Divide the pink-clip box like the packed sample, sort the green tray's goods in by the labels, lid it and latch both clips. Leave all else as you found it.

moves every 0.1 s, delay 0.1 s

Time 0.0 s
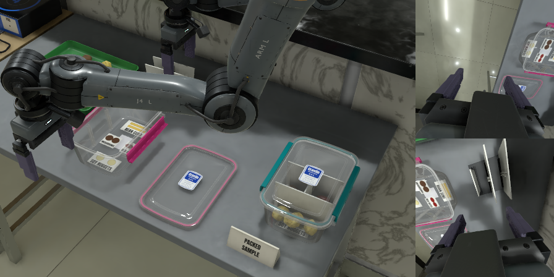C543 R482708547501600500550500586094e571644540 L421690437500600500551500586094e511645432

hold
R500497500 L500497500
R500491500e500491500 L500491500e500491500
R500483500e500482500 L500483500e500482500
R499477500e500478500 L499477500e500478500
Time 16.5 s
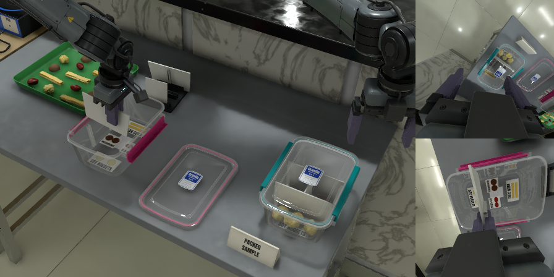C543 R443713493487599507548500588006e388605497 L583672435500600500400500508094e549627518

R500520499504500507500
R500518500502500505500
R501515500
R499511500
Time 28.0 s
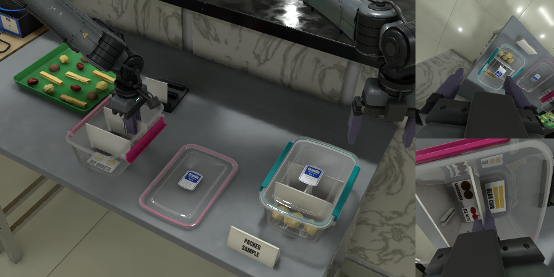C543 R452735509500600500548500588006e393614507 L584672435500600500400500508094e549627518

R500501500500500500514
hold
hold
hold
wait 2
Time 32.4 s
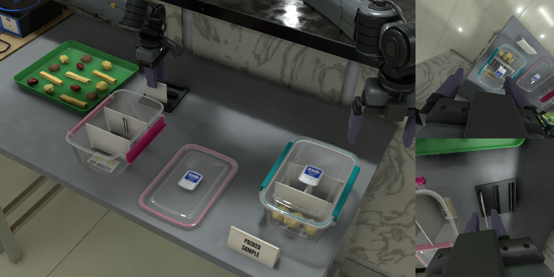C543 R464724548501600502542498591024e397620514 L584672435500600500400500508094e549627518

hold
R500504499
R499509499499500500500
R499513499
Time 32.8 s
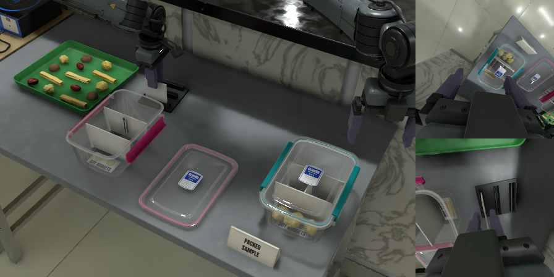C543 R464725547501600502542498591024e398620514 L584672435500600500400500508094e549627518

R499516499499500500500
R499517499498500501500
R499516500
R500510500
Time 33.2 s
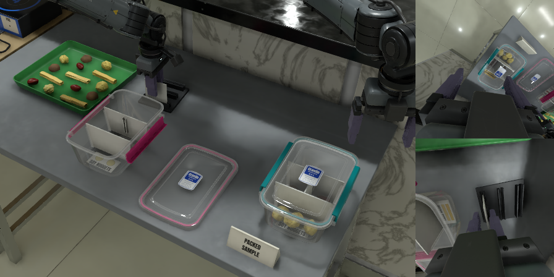C543 R463732547500600500542500591024e401621515 L584672435500600500400500508094e549627518

hold
hold
R499500500500500500476
hold
hold
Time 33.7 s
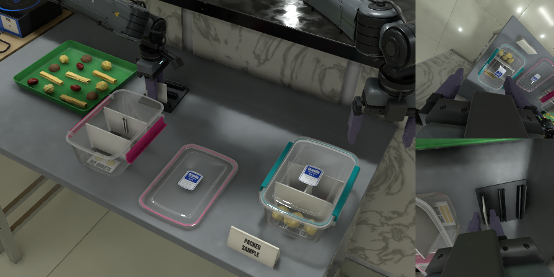C543 R463733547500600499542500591024e403621515 L584672435500600500400500508094e549627518

hold
hold
R500500500
hold
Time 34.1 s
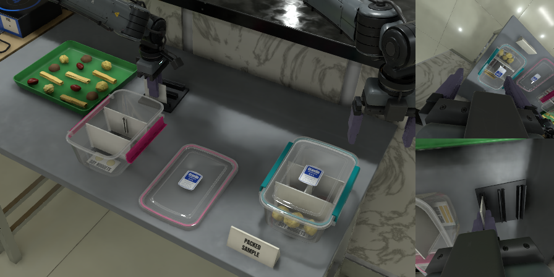C543 R463733547500600500542500591006e403621515 L584672435500600500400500508094e549627518

hold
R500492500
R500482500
R500468500
R500457500500501500500
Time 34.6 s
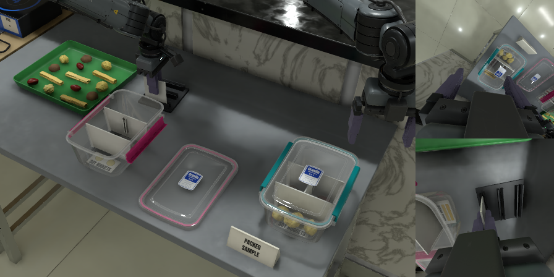C543 R463730547500600499542500591006e401621514 L584672435500600500400500508094e549627518

R498452498500506500500
R496455494500513500500
R493472486499526500500
R490490479498538500500
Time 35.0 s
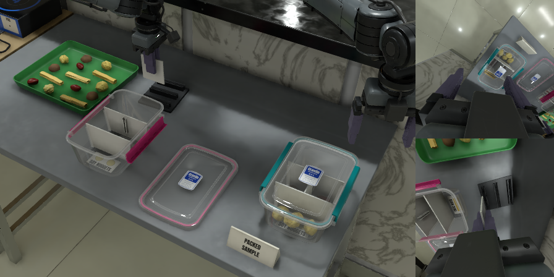C543 R463710546501600500551500586006e389618516 L584672435500600500400500508094e549627518

R489498476498543499500e473496524
R488500475498544499500
R486501473498544499500
R485502468497544499500
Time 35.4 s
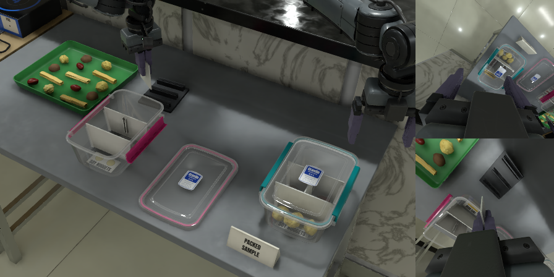C543 R458707536500600497591501541006e378617527 L584672435500600500400500508094e549626518

R481502462496542500500
R478502457496539500500
R477503455496532500500
R478503456496524501500
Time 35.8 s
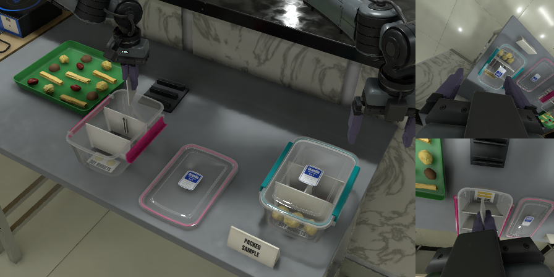C543 R450708520498600492597500478006e372616536 L584672435500600500400500508094e549626518

R483502466497516501500
R489502479498509500500
R495501491
R499500497
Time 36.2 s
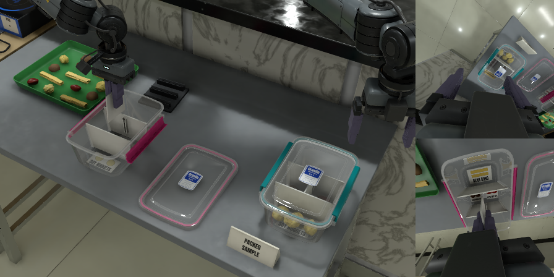C543 R442709505495599489588499452006e371616538 L584672435500600500400500508094e549626518

hold
hold
R500500500
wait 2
R500506501
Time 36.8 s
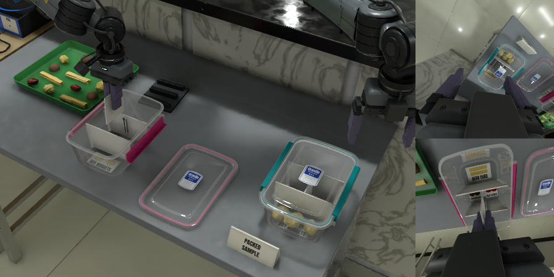C543 R442709504495599489588499452006e371616538 L584672435500600500400500508094e549626518

R499511501501500501500
R499511501
R500509500500500500500
R501507501
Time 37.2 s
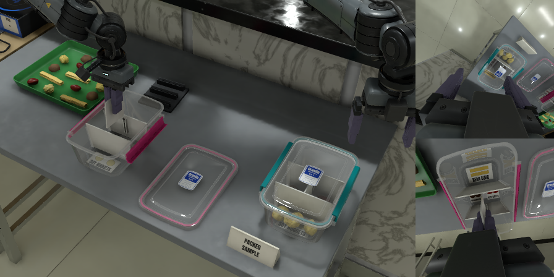C543 R441714505494599489588500452006e372616537 L584672435500600500400500508094e549626518

R501504502
R501502502
R500501502501500499500
R500502500503500498500
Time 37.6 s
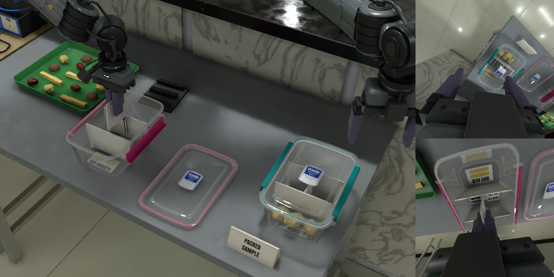C543 R442715505494599489588500452006e372616536 L584672435500600500400500508094e549626518

R500503499505500497500
R500505498506500497500
R499507499506500497500
R499507499504500498500e506503503
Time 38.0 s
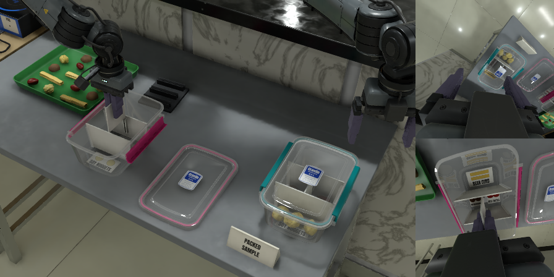C543 R442717505498600497588500452006e374617537 L584672435500600500400500508094e549626518

R499508499502500499500
R500510500
R500512499
R500515499
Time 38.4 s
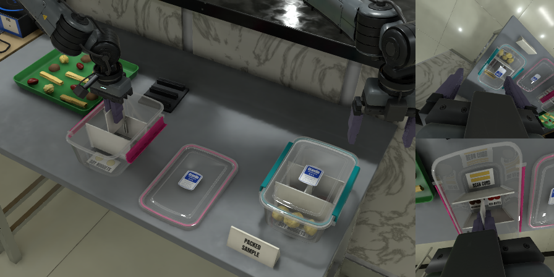C543 R441721505500600500588500452006e376618538 L584672435500600500400500508094e549626518

R500518499
R500519500
R500518500
R500516500
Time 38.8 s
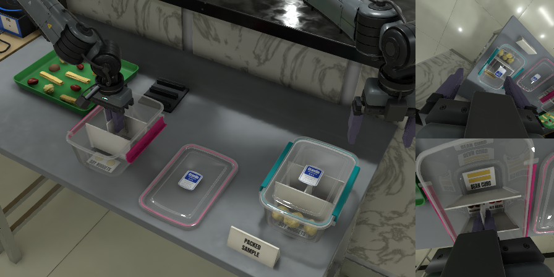C543 R441729504500600500588500452006e379620536 L584672435500600500400500508094e549626518

R499513500
R500509500
R501506500
hold
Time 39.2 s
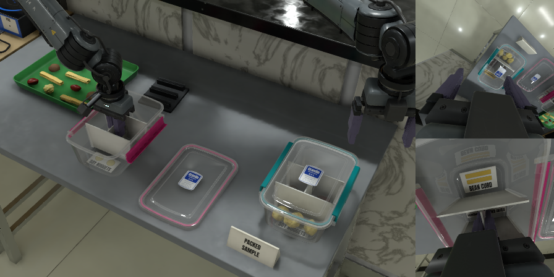C543 R441734504500600500588500452006e382621535 L584672435500600500400500508094e549626518

hold
R499500500500500500514
hold
R500500500
hold
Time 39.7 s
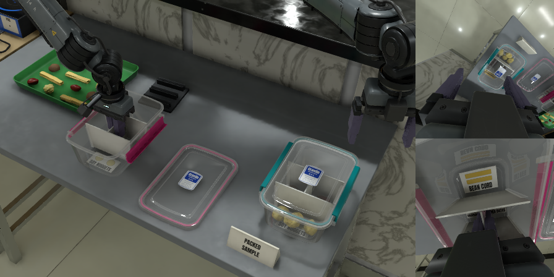C543 R441735504500600500588500452006e382621535 L584672435500600500400500508094e549626518

hold
hold
R500499500
R500492500
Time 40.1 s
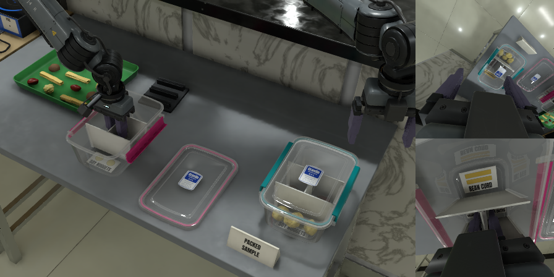C543 R441735504500600500588500452020e382621535 L584672435500600500400500508094e549626518

R500483500
R499470500
R500460500
R500455500
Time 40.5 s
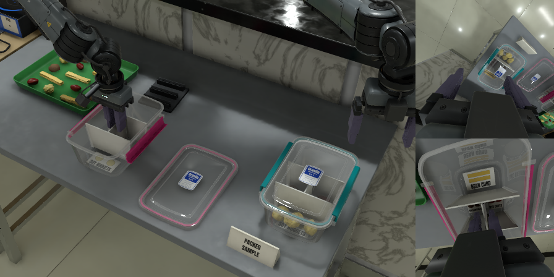C543 R441725504500600499588500452020e378619536 L584672435500600500400500508094e549626518

R500456501
R500466500
R499478500
R500489500
